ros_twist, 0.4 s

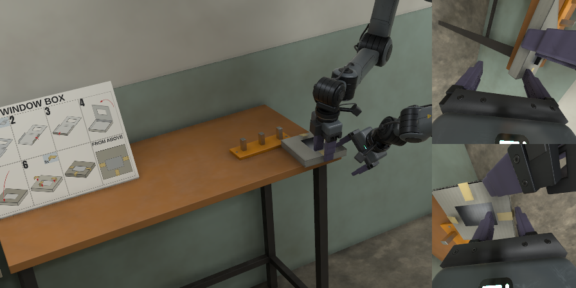R 430 -139 827, -2 -18 -98, 12 98 -18, 46. L 362 -104 797, 13 -74 -66, 11 -65 75, 87. Base. Camera 1454 1162 1709, -41 -79 -45, -86 50 -9

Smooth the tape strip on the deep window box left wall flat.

right_twist: {linear: {x: 0.000, y: 0.000, z: 0.000}, angular: {x: 0.00, y: 0.00, z: 0.00}}
right_gripper: {position: 0.046}
left_twist: {linear: {x: 0.000, y: 0.000, z: 0.000}, angular: {x: 0.00, y: 0.00, z: 0.00}}
left_gripper: {position: 0.086}
cmd_vel: {linear: {x: 0.000, y: 0.000}, angular: {z: 0.000}}
